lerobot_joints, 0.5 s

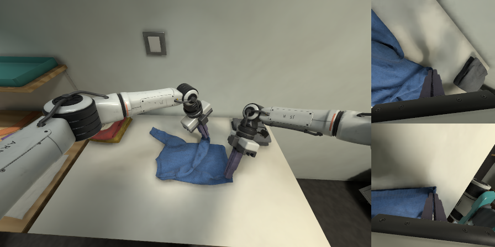R joints 82 33 -111 75 -56 80 -63, 394 -153 33, -52 27 -81, -85 -16 49, 4. L joints 80 6 -95 61 -90 59 98, 568 -69 66, 12 -34 -93, 68 -66 33, 3. Torso joints 394. Base. Head 3 46. Camera 150 4 564, 70 3 -72, 5 -100 0
{"right_j1.pos": 82.0, "right_j2.pos": 32.7, "right_j3.pos": -110.5, "right_j4.pos": 74.7, "right_j5.pos": -56.2, "right_j6.pos": 79.9, "right_j7.pos": -62.5, "right_grip.pos": 3, "left_j1.pos": 79.7, "left_j2.pos": 5.9, "left_j3.pos": -94.7, "left_j4.pos": 61.0, "left_j5.pos": -90.2, "left_j6.pos": 59.4, "left_j7.pos": 98.2, "left_grip.pos": 2, "t1.pos": 393.7, "forward.pos": 0.0, "left.pos": 0.0, "turn_left.pos": 0.0, "pan.pos": 2.9, "tilt.pos": 45.7}

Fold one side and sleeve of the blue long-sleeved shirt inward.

{"right_j1.pos": 81.4, "right_j2.pos": 32.0, "right_j3.pos": -110.1, "right_j4.pos": 72.6, "right_j5.pos": -55.5, "right_j6.pos": 80.7, "right_j7.pos": -63.9, "right_grip.pos": 5, "left_j1.pos": 81.0, "left_j2.pos": 8.2, "left_j3.pos": -93.9, "left_j4.pos": 65.4, "left_j5.pos": -89.6, "left_j6.pos": 60.3, "left_j7.pos": 98.2, "left_grip.pos": 0, "t1.pos": 393.7, "forward.pos": 0.0, "left.pos": 0.0, "turn_left.pos": 0.0, "pan.pos": 2.8, "tilt.pos": 45.7}
